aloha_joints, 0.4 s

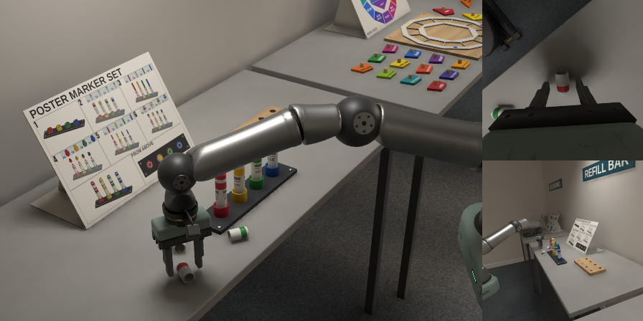R joints -5 68 24 41 -23 75 -99, 741 157 808, 0 0 -100, 87 49 0, 52. Torso joints 429. Base. Camera 529 1259 1712, 7 -86 -51, -100 -7 -1
[-0.082, 1.178, 0.415, 0.714, -0.396, 1.303, -1.726, 0.48, 0.429, 0.000, 0.000, 0.000]

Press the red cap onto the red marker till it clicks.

[-0.080, 1.190, 0.412, 0.726, -0.398, 1.279, -1.723, 0.48, 0.429, 0.000, 0.000, 0.000]
